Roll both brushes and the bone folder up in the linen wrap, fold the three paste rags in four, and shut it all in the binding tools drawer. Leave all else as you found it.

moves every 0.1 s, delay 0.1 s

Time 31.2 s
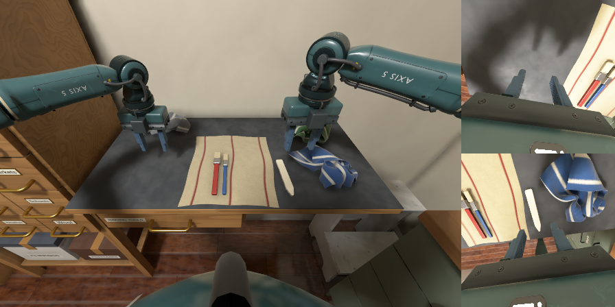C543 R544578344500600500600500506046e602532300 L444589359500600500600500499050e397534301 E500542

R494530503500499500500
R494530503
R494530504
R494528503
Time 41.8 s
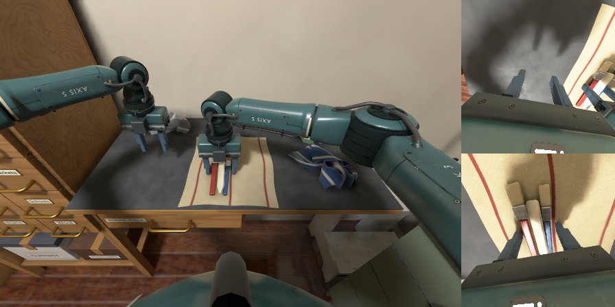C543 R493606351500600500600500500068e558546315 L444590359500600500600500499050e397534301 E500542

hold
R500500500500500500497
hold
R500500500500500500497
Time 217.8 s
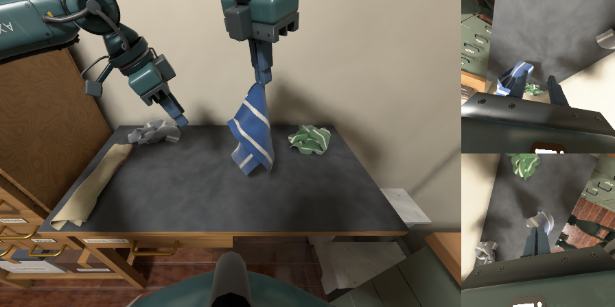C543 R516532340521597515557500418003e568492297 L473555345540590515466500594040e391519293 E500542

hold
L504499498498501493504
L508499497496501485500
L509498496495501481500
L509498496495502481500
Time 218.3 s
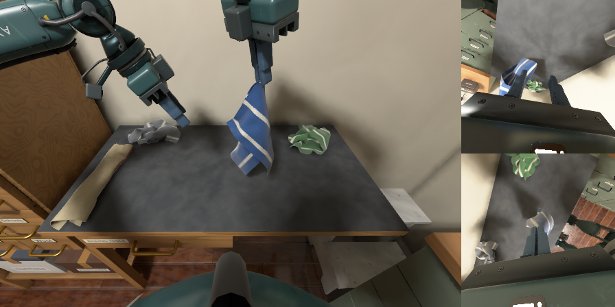C543 R516532340521597515557500418003e568492297 L474555345549586512467506594044e390521292 E500542

L509497495495502482500
L509497496494502482500
L508496496494502482500
L508496496495501481500
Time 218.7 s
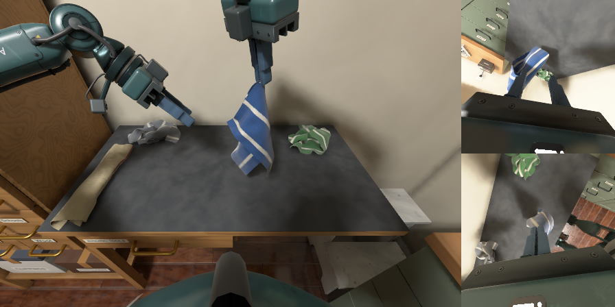C543 R516532340521597515557500418003e568492297 L478553343570571504473521594044e386529290 E500542

L508496496495501481500
L508496496495502482500
L508496496495502482500
L508497496495501482500
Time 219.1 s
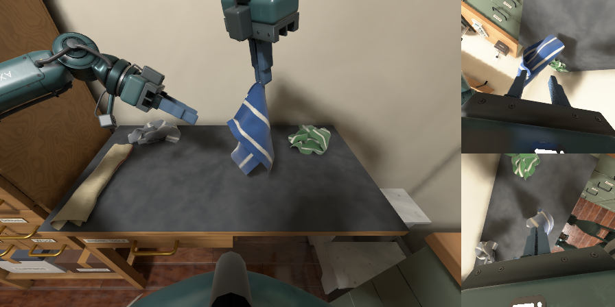C543 R516532340521597515557500418003e568492297 L481552341586550498482534592044e383538289 E500542

L513499496495501483500
L519501495496501485500e504517503
L523503495496501486500e507516506
L521504495496501487500
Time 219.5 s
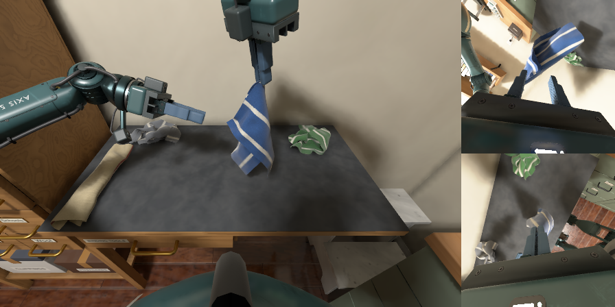C543 R516532340521597515557500418003e568492297 L487551340596528494493543590044e383546288 E500542

L513502497498501492500
L505500499
hold
L500501500500500500500
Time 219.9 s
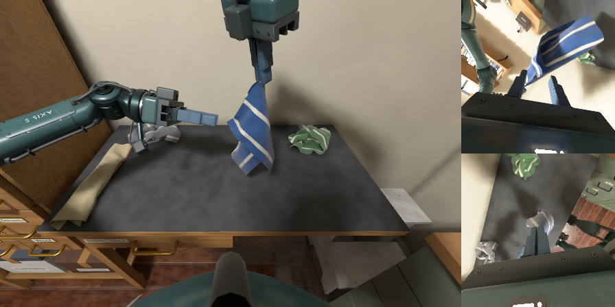C543 R516532340521597515557500418003e568492297 L492552338598516492500547588044e385551290 E500542

hold
L501500500
L505500499
L510501499
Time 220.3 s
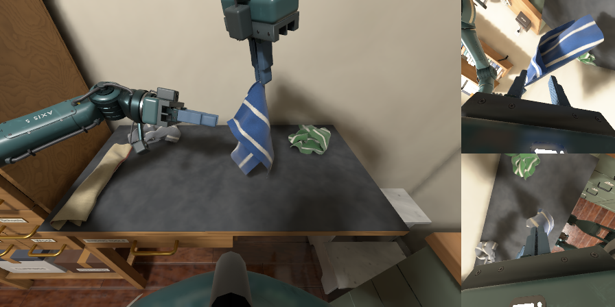C543 R516532340521597515557500418003e568492297 L493552338598516492500547588044e385551290 E500542

L512502499
L512502499
L512502499
L512502500
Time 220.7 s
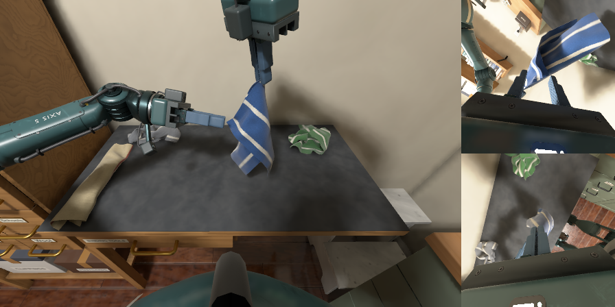C543 R516532340521597515557500418003e568492297 L497553338598516492500547588044e388551292 E500542

L511502500
L511502500
L507501500
hold
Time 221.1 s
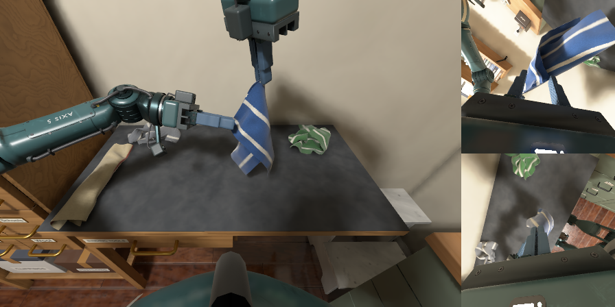C543 R516532340521597515557500418003e568492297 L502553338598516492500547588044e390552294 E500542

hold
L500500499500500500497
hold
L500500500
L500500500500500500497
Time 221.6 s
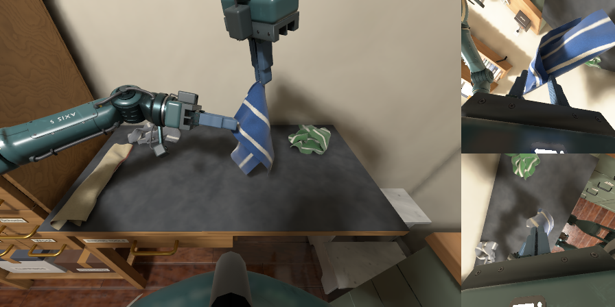C543 R516532340521597515557500418003e568492297 L503554338598516492500547588041e390552295 E500542

hold
L500500500500500500497
hold
L500500500500500500497
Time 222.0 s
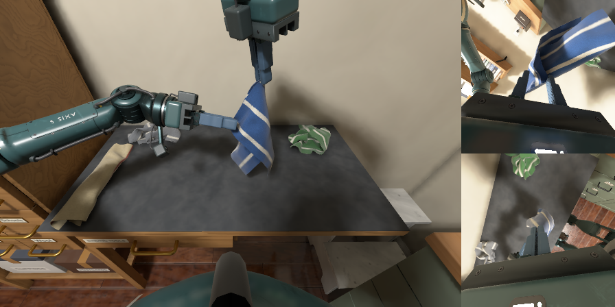C543 R516532340521597515557500418003e568492297 L503554338598516492500547588035e390552295 E500542

hold
L500500500500500500497
hold
L500500500500500500497
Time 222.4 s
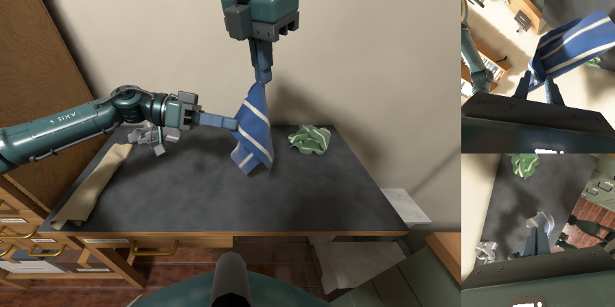C543 R516532340521597515557500418003e568492297 L503554338598516492500547588029e390552295 E500542

hold
L500500500500500500497
hold
L500500500500500500497
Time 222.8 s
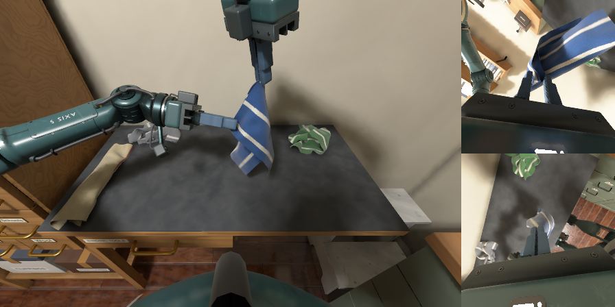C543 R516532340521597515557500418003e568492297 L503554338598516492500547588023e391552295 E500542

hold
L500500500500500500497
hold
L500499500500500500497
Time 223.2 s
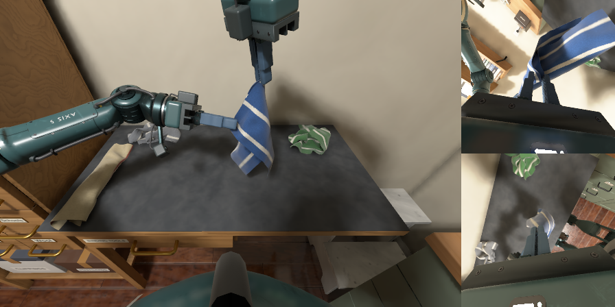C543 R516532340521597515557500418003e568492297 L503554338598516492500547588017e391552295 E500542

hold
L500500500500500500497
hold
L500500500500500500497
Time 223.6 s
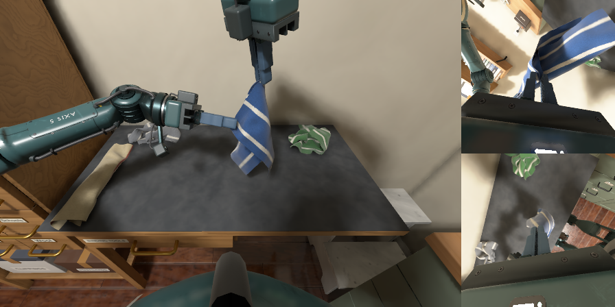C543 R516532340521597515557500418003e568492297 L503553338598516492500547588011e391552295 E500542

L500500500
L500500500500500500497
hold
hold
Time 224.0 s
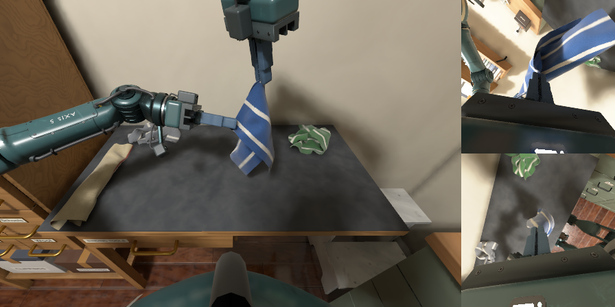C543 R516532340521597515557500418003e568492297 L503553338598516492500547588003e391552295 E500542

hold
hold
hold
hold
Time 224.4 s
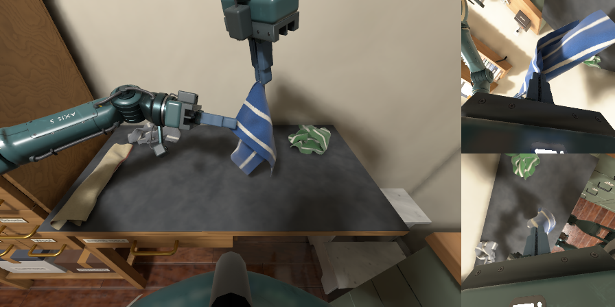C543 R516532340521597515557500418003e568492297 L503553338598516492500547588003e391552295 E500542

hold
hold
hold
hold
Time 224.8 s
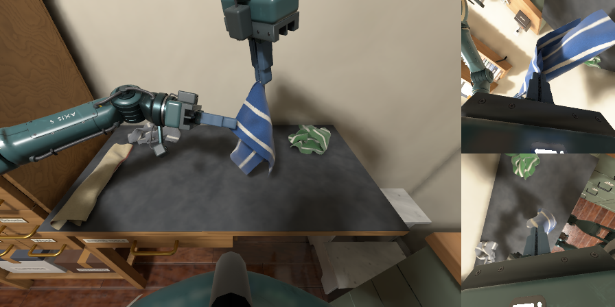C543 R516532340521597515557500418003e568492297 L503553338598516492500547588003e391552295 E500542

hold
hold
hold
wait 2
R500500500500500500540
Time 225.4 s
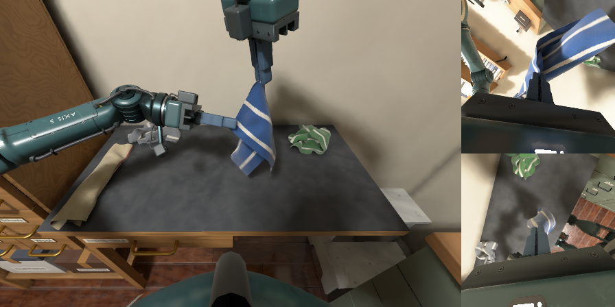C543 R516532340521597515557500418003e568492297 L503553338598516492500547588003e391552295 E500542

R500500500500500500540
R500500500500500500540
R500500500500500500535
hold
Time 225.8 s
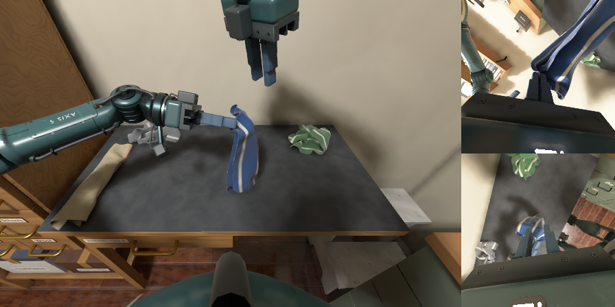C543 R516532340521597515557500418028e568492297 L503553338598516492500547588003e391552295 E500542

hold
hold
hold
hold
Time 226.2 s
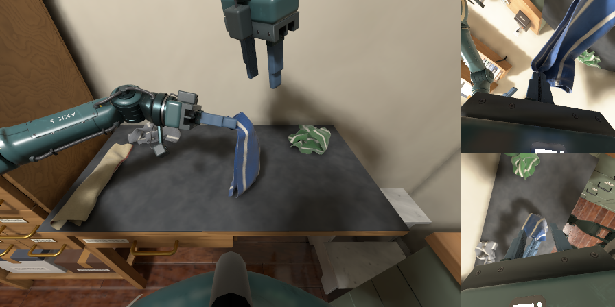C543 R516532340521597515557500418050e568492297 L503553338598516492500547588003e391552295 E500542

hold
hold
hold
hold
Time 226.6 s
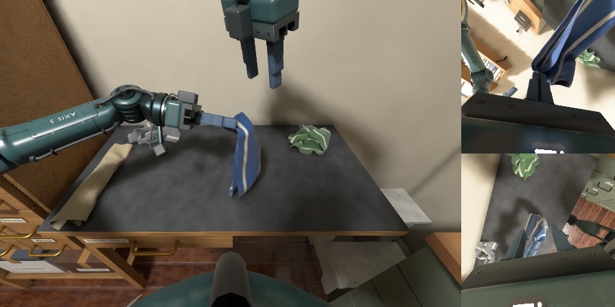C543 R516532340521597515557500418050e568492297 L503553338598516492500547588003e391552295 E500542

R507497499501494499500 L496495501504500504500
R514494498501488499500 L493489502507500508500
R518492497502486499500 L491486502509500511500
R517493498502486499500 L491487502509501512500
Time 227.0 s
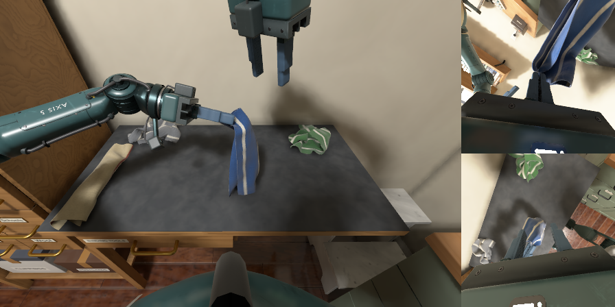C543 R519530340520596518566501425050e572491296 L501551338597523493497541591003e390548295 E500542

R516493499502486498500 L491487503510501511500
R516492498501485498500 L491487504510500511500
R517492498501485498500 L491487503509500511500
R517493497501486498500 L491486502509500511500
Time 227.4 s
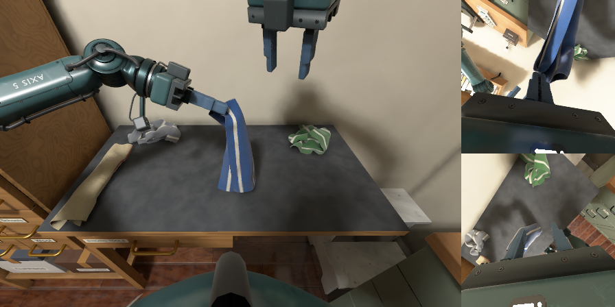C543 R526527339518595525580501440050e580492293 L497545339592540497491527596003e389538294 E500542

R517493498502486499500 L491487503509500511500
R516494498502486499500e520501490 L491487503509501511500
R512500499502486499500 L493488503509501510500
R507507501503485500500 L496489503507500508500
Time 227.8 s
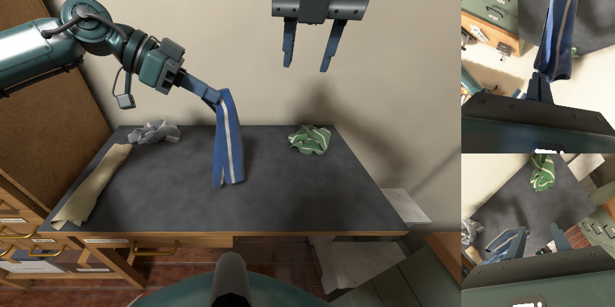C543 R533525338514594531591500458050e589493290 L493539340584554502489512599003e389530294 E500542

R504511502503485501500 L498490504506500507500
R504511502503485501500 L499490504506500507500
R505510502503485501500 L498491503507500508500
R505511502503485501500 L498490503507500508500
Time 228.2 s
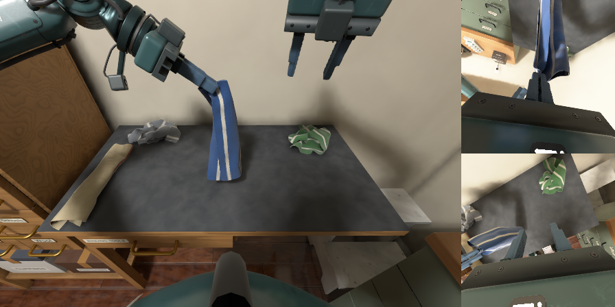C543 R535529339506592538598503479050e596497288 L492535342578562508488502599003e391524294 E500542

R505511502503485500500 L498490503506500508500
R504511502503485500500 L498490504506501507500e506483499
R504511501503485501500 L498490503506501507500e506484499
R504511501503485501500 L498490503507500507500
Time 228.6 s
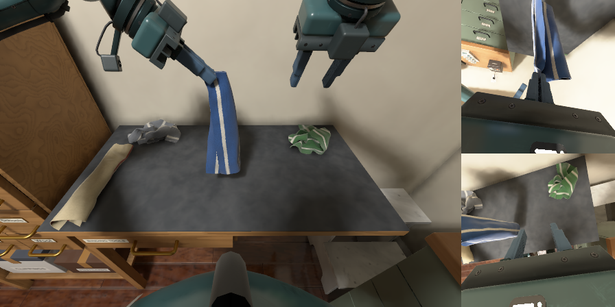C543 R537534339497590543600503501050e603503287 L491531343571569514489491599003e394517294 E500542

R505511501503485501500 L498490503507500508500
R504511502504485501500 L497490504506500508500
R504511501503485501500 L497489504506500507500
R504510501503485501500e514512491 L498490503506500507500
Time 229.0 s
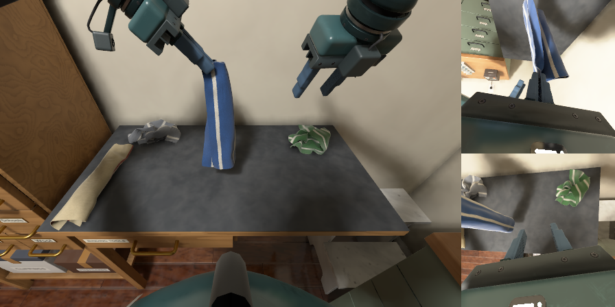C543 R539538340486588545597504523050e610509284 L490527344563575520491481598003e396512294 E500542

R504511501503485501500 L498489503507500507500
R505511500503485501500 L498489504507500508500
R505511500503485501500 L498489504506500508500
R504510500504485501500 L498490503506501508500
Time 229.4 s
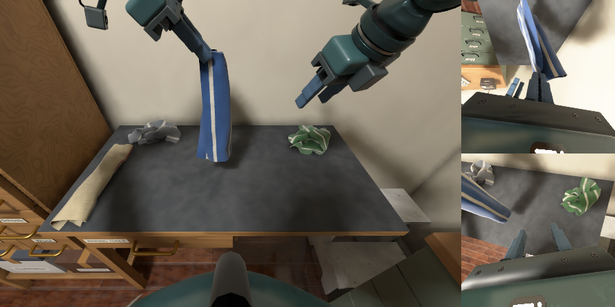C543 R540543340475586545590503544050e616515281 L490523346555579528494471595003e399507294 E500542

R504511500504485500500 L497489503507501507500
R504511500503485500500 L497489504507500507500
R504511500503485501500 L498489504506500507500
R505511500503486501500 L498490504506500507500
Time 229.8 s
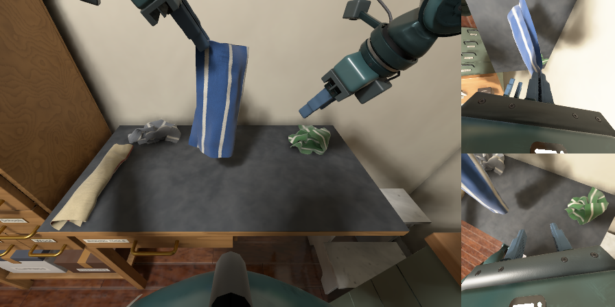C543 R542547340465583543578501563050e621521277 L488518347547581535498462592003e402502293 E500542

R503507500502491501500 L499494502504500505500
hold
hold
L500500500
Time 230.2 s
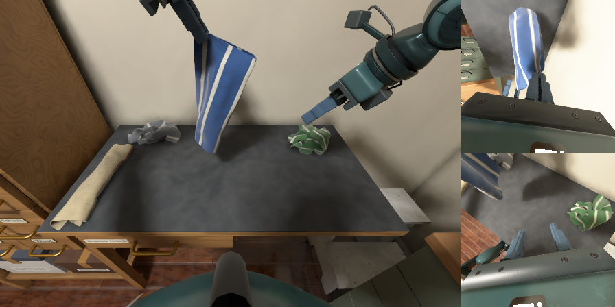C543 R543550340459582541571500571050e623525275 L488516348542582539500458591003e404499293 E500542

hold
hold
hold
hold
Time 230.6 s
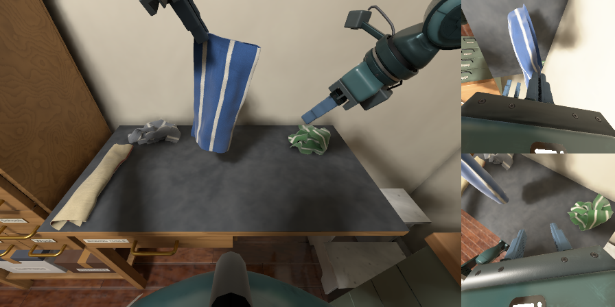C543 R543550340459582541571500570050e623525275 L488516348542582538500458591003e404499293 E500542

hold
hold
hold
hold
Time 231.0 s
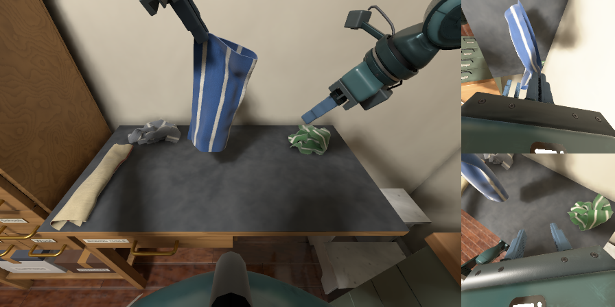C543 R543550340459582541571500570050e623525275 L488516348542582538500458591003e404499293 E500542

hold
hold
hold
hold
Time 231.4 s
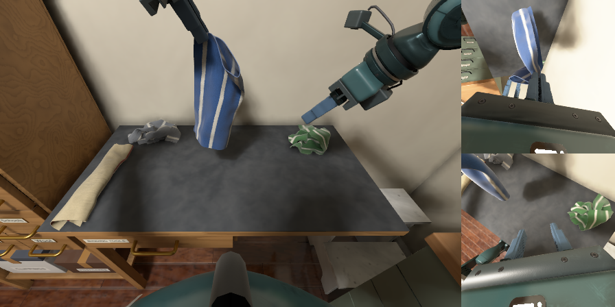C543 R543550340459582541571500570050e623525275 L488516348542582538500458591003e404499293 E500542

hold
hold
hold
hold
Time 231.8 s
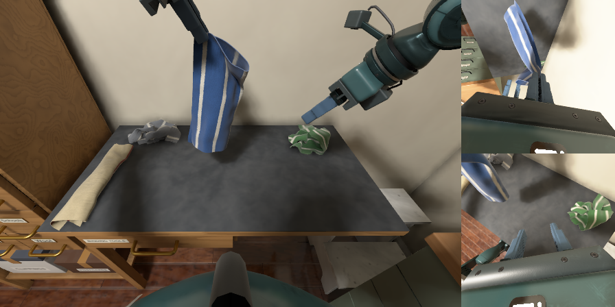C543 R543550340459582541571500570050e623525275 L488516348542582538500458591003e404499293 E500542

hold
hold
hold
hold
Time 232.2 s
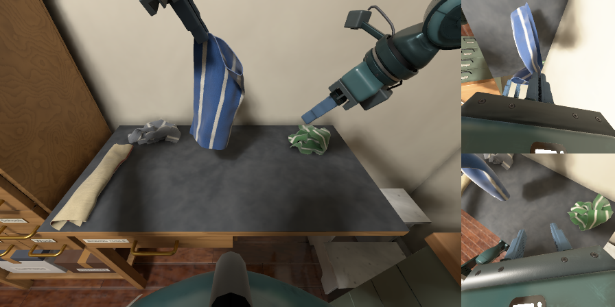C543 R543550340459582541571500570050e623525275 L488516348542582538500458591003e404499293 E500542

hold
hold
hold
hold
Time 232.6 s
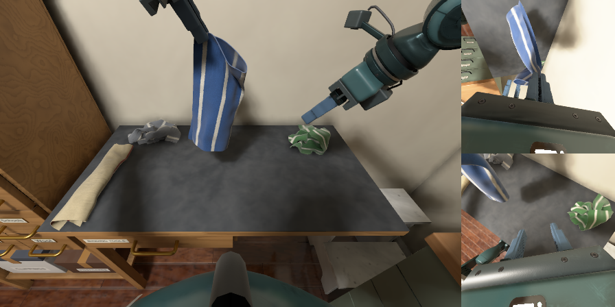C543 R543550340459582541571500570050e623525275 L488516348542582538500458591003e404499293 E500542

hold
hold
hold
hold
